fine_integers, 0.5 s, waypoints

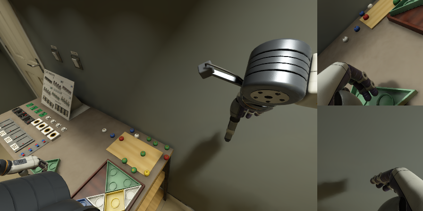R 469 5 467, 0 0 -100, 100 -9 0, 96, tips 15 -12 123, 21 106 124, 4 106 125, -13 107 122, -28 104 102. L 103 706 65, 1 -1 -100, -99 17 -2, 15, tips 15 -32 124, 24 -62 125, 7 -61 125, -10 -40 66, -22 -39 60. Base. Camera 124 44 751, 67 40 -62, 51 -86 0
46875,479,46733,-23145,-21213,9,9600,1494,-1203,12306,2111,10564,12424,395,10632,12533,-1255,10668,12163,-2815,10435,10223,10266,70603,6462,-20201,24022,-299,1474,1521,-3197,12400,2385,-6199,12534,668,-6141,12523,-985,-4036,6586,-2161,-3878,5987,0,0,0

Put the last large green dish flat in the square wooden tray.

46885,480,46728,-23149,-21214,18,9600,1492,-1200,12307,2112,10562,12425,393,10631,12533,-1256,10666,12164,-2816,10434,10224,8561,75355,5108,-21916,22451,49,1487,1479,-3130,12406,2426,-6245,12546,622,-6150,12524,-987,-4036,6556,-2135,-3889,5953,-11,0,-1
